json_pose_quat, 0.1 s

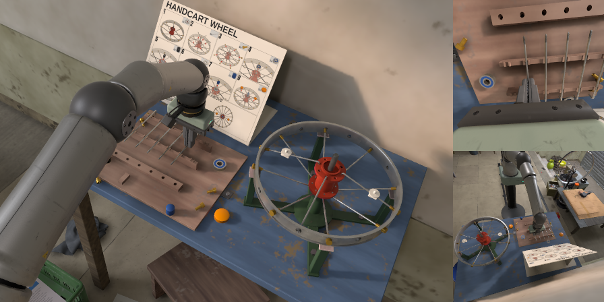R 729 73 33, 0 0 -100, 1 100 0, 1. Camera 37 -334 916, 61 26 -75, 48 -87 9
{"arm": {"position": [0.729, 0.073, 0.033], "rotation": [0.000, 0.004, 1.000, 0.002], "gripper": 0.001}}

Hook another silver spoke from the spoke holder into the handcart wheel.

{"arm": {"position": [0.728, 0.069, 0.047], "rotation": [0.003, 0.009, 1.000, -0.003], "gripper": 0.000}}
